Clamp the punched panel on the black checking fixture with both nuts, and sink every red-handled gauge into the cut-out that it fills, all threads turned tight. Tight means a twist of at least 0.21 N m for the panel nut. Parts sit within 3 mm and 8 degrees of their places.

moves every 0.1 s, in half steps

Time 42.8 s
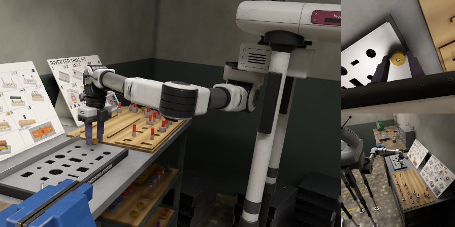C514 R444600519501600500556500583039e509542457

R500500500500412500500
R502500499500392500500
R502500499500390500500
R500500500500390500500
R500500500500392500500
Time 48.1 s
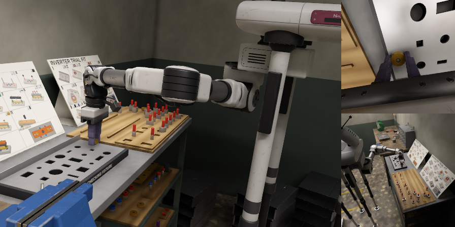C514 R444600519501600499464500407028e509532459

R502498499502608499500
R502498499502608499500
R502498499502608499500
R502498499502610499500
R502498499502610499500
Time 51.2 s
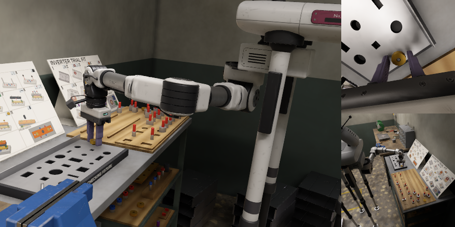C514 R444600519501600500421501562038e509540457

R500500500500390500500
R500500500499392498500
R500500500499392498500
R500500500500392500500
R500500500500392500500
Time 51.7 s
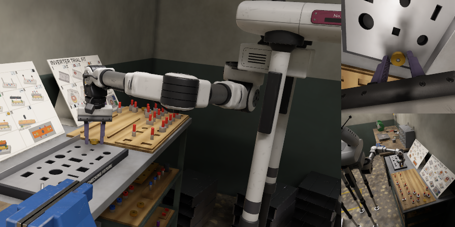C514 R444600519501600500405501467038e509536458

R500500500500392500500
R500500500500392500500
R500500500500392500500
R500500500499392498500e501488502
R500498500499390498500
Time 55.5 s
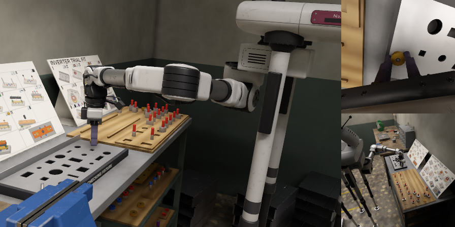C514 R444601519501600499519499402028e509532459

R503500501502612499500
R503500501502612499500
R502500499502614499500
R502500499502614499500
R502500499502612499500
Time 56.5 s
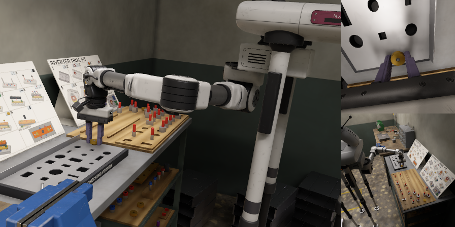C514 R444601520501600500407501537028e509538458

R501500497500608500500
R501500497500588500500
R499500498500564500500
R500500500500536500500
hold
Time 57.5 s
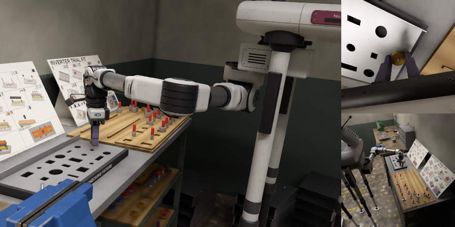C514 R444601519501600500474501596028e509540458

hold
hold
hold
R499498498500534500500
R499498498502562499500
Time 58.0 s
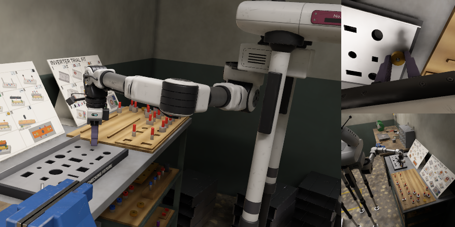C514 R444601519501600500491501600028e509540458

R499498498502546499500
R500498500500518500500
hold
hold
R499498498501518502500
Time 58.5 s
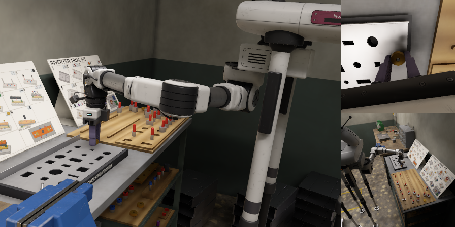C514 R444601519501600500512500599028e509541457

R499498498501534502500
R499498498500526500500
R499498498500512500500
hold
hold
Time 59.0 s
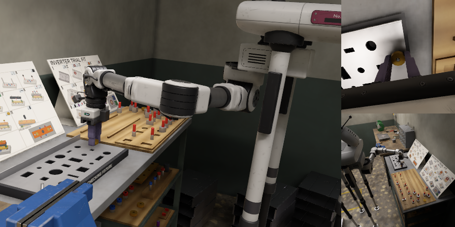C514 R444601519501600500528500596029e509541457

R500498500500500500514
hold
hold
hold
hold
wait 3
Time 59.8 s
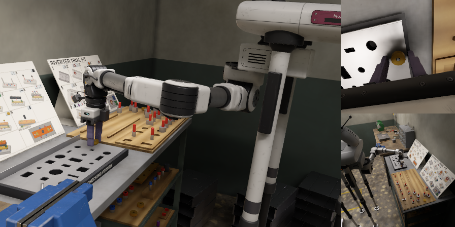C514 R444600519501600500528500596042e509541457

R500470500e502492499
R501442504
R508438531500490500500
R518456566500478500500
R521476591500468500500
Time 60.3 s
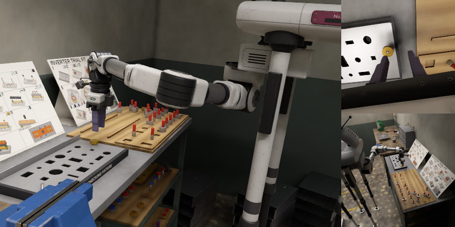C514 R447589528501600500517500598042e507536460

R523492601500464500500
R525498606500462500500
R526500608502462499500
R525500606502464499500
R525500606500464500500
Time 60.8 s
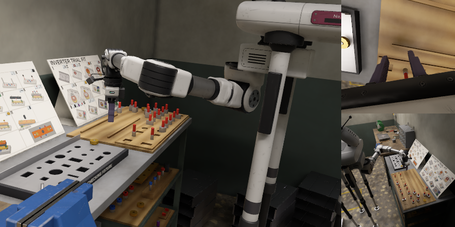C514 R452588556500600500483500599042e494532474

R525500606500462500500
R525500606502462499500
R524500604502462499500
R523500607502462499500
R523500607500464500500
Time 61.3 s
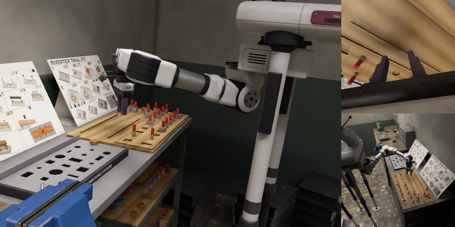C514 R458588585501600500451500587042e483528496

R525500606500464500500
R525500606500462500500
R525498606502462499500
R525498606503464501500
R524500604501464502500
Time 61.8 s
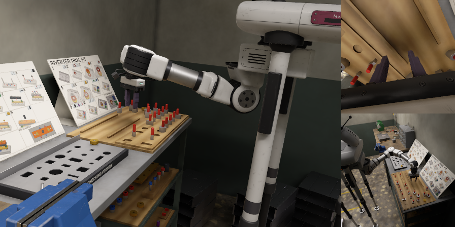C514 R464588610501600500427500568042e478526521

R525500606500462500500
R525500606502462499500
R525500606502464499500
R525500606500464500500
R525500606500464500500
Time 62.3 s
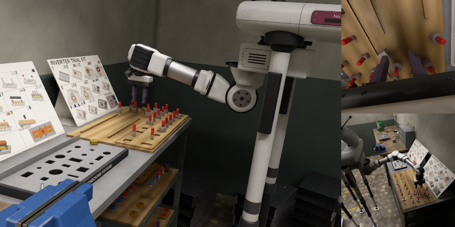C514 R471588641501600500407501536042e480527549

R524500604501462502500
R523500603501464502500
R522500599501466502500
R519500581502472499500
R511500556502480499500
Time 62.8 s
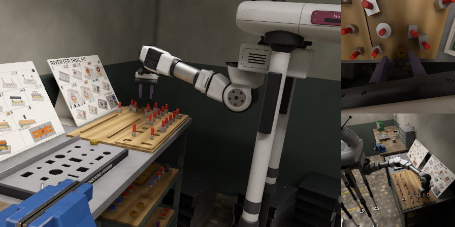C514 R476588666501600500400501507042e490529576

R504500526
R501500508501498502500
hold
hold
R497504503500490500500
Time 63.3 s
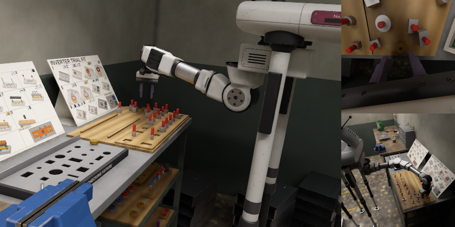C514 R477588668500600500400500504042e493530579

R493510505500480500500
R493516505500474500500
R493524505500472500500
R495544504500482500500
R497564503
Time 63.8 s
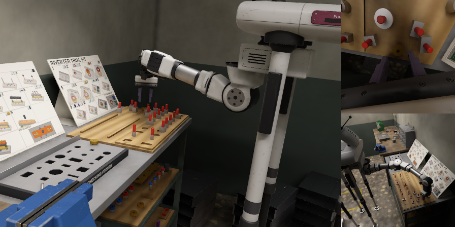C514 R475596669500600500401500485042e493533581

R499564503
R500548500
R500526500
hold
R500500500
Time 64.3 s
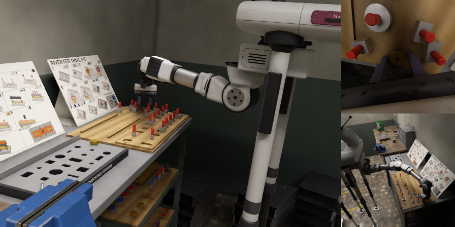C514 R475604669500600500401500485042e493538581

R500500500500498500460
R500500500500498500460
R500500500500500500460
hold
R500500500500500500469
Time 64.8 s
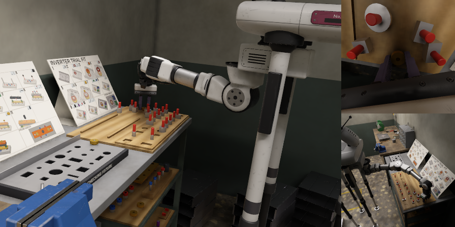C514 R475604669500600500401500484028e493538581

hold
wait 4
R500468500
R499438496
R496422480500496500500
R492432458500488500500
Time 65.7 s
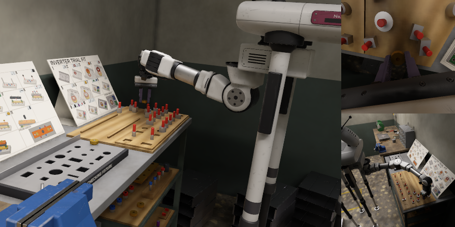C514 R475592667500600500402500482028e492533579

R485454430500478500500
R481480409500468500500
R478496395499464498500
R478500390499464498500
R478502390499462498500
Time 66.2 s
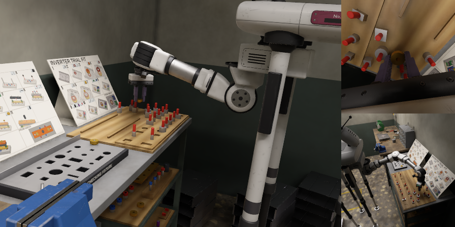C514 R470588641499600501411500454028e482524555

R478502390499462498500
R478502390499464498500
R478500390499464498500
R478500390499464498500
R476500391500462500500e505490399
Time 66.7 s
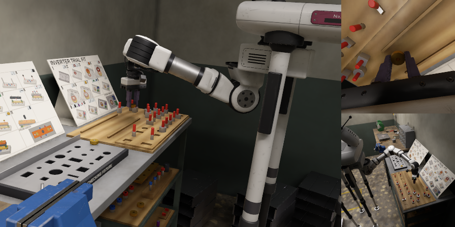C514 R464588612500600501431500427028e480519527

R478500390498462501500e505512397
R478500390497464499500e510516399
R477500393499464498500
R477500393499464498500
R479500392500464500500
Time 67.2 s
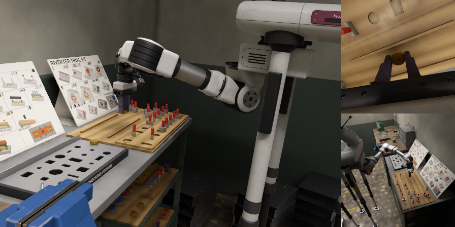C514 R459588584500600501460500408028e484520500

R478502390500464500500
R476502391500464500500
R476500391497464499500
R479500392497464499500e543516423
R478500390500464500500e543532423
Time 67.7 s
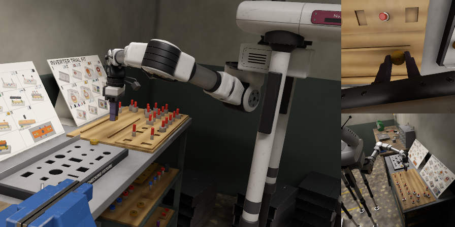C514 R453589555500600500492500400028e495519478

R476500391500464500500e547522430
R476500391500464500500
R477500393500464500500
R479500392499462498500
R478500390497464499500
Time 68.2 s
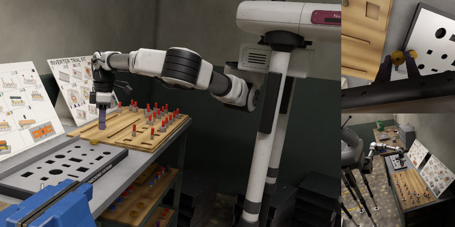C514 R448589526500600501526501403028e509522462

R476500391498464501500
R476500391500464500500
R477500393500464500500
R479500392500464500500
R478500390498464501500
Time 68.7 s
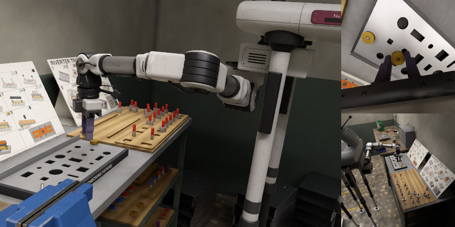C514 R442589497500600501556501417028e520522454

R476500391500464500500
R477500393500464500500
R478500390500462500500
R476500391498464501500
R476500391498464501500
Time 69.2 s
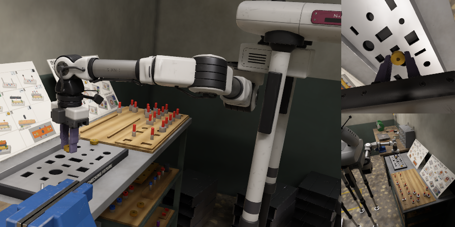C514 R436589468500600501580500440028e525524451

R479500392500464500500
R480500394500462500500
R479502397498464501500
R478506407498466501500
R482512423500472500500
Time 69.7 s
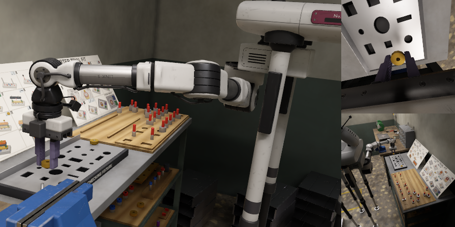C514 R431590441500600501595500469028e522527452

R488526449500482500500
R493534472498494501500
R496524491
hold
hold
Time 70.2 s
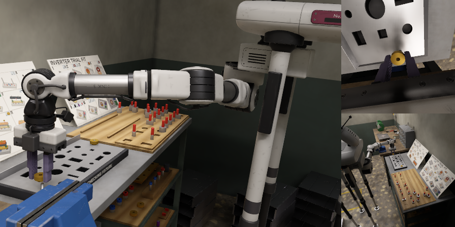C514 R430595435500600500597500474028e519531452

hold
hold
R504500499
R510502498
R507504497
R504508499
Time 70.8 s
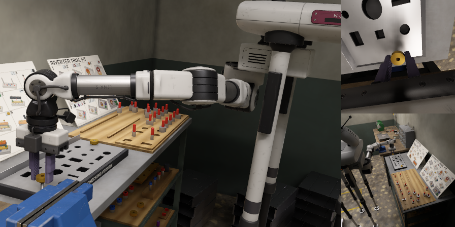C514 R432596435500600500597500474028e520531451

R500512500
R500512500499500498500
R500512500
R501512502
R501512502
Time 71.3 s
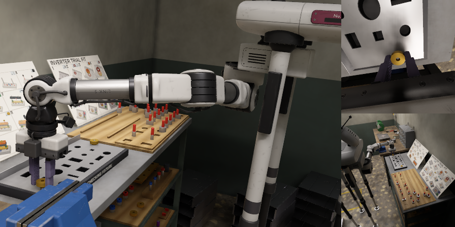C514 R432599435501600500597499474028e520533451

R500510500
hold
hold
R500506500502544499500
R498504501500586500500
R500504500500606500500
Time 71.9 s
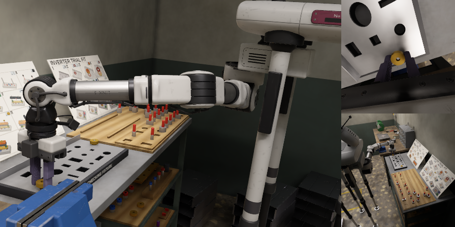C514 R432599435501600500585499447028e520534451

R500504500500608500500
R500504500500608500500
R500504500500608500500
R500504500500608500500
R499504498500608500500
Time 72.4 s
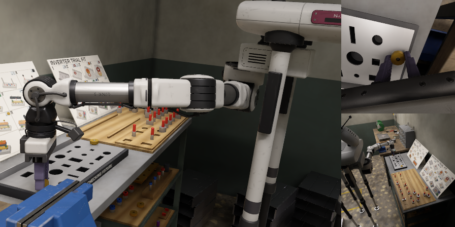C514 R431599435501600500503500400028e520536451

R501502497501608502500
R501502497501608502500
R501504497500608500500
R501504497500608500500
R499504496500608500500
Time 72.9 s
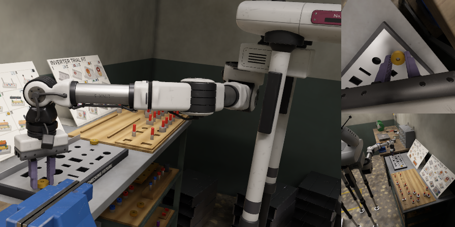C514 R431599436500600500419501442028e520538450

R499504496500608500500
R499504496498608501500
R499504496499608503500
R499504496501608502500
R499502496499608503500
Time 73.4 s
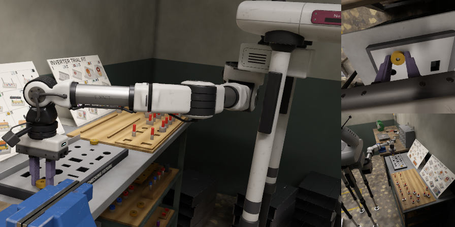C514 R432599436501600501406501535028e520539450

R498502494499608503500
R498502494499604503500
R497502497499586503500
R497504497501562502510
R497504497501534502500
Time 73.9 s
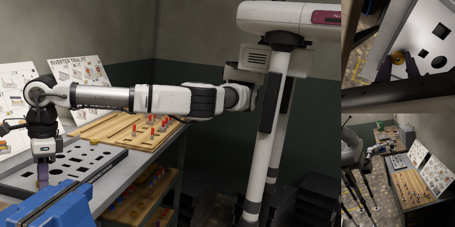C514 R432599436501600500461500592029e520540450

hold
hold
hold
hold
R500498500
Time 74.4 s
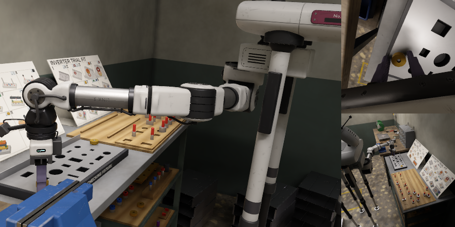C514 R431600435501600501466500594038e520541450

hold
hold
R500498500500458500500
R500498500499414498500
R500500500499394498500
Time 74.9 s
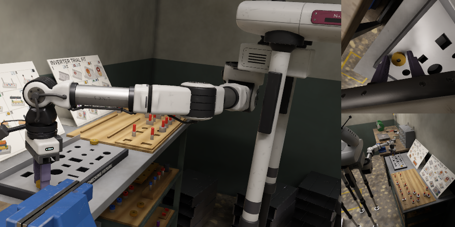C514 R431600435501600500432500574038e520540450

R500500500500392500500
R500500500500390500500
R500500500500390500500
R500500500500392500500
R500500500500392500500
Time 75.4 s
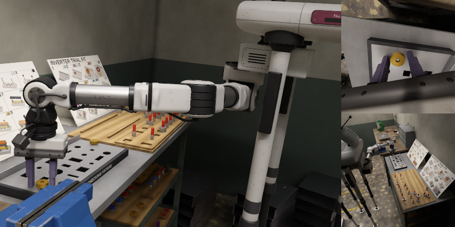C514 R431600435500600500401500483038e520539450

R500500500500392500500
R500500500500392500500
R500500500502392499500
R500500500502392499500
R500500500500390500500
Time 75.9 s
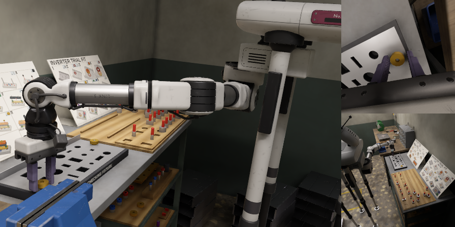C514 R431600435501600500460501408038e520537451

R500500500500390500500
R500500500500392500500
R500500500500392500500
R501500502500392500500e497500499
R500500500500392500500
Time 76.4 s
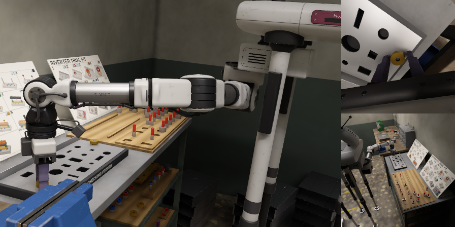C514 R432600435500600500555500417038e520536451

R500500500500392500500
R500500500500392500500
R500500500502392499500
R500500500502392499500
R500500500499390498500
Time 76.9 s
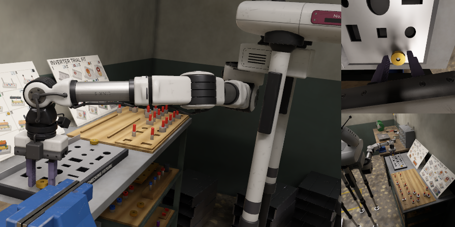C514 R432600435500600500600500501038e520534451

R500500500499390498500
R498500501500392500500
R500500500500392500500
R500500500500392500500
R502500499500396500500
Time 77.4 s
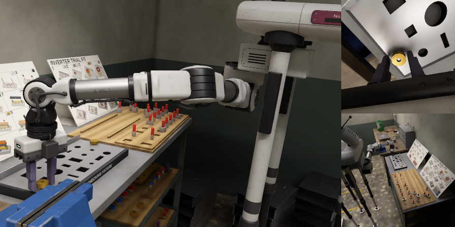C514 R431600435500600500554500584038e519531452

R500500500500414500500
R500500500502436499500
R500500500502466499500
R500500500500488500500
hold
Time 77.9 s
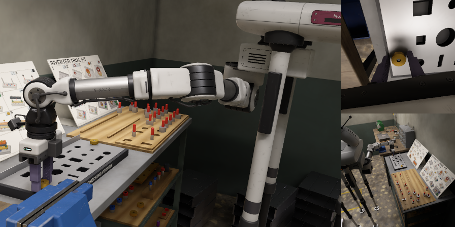C514 R431600435500600500518500598038e519530453

R500500500500500500462
hold
hold
hold
hold
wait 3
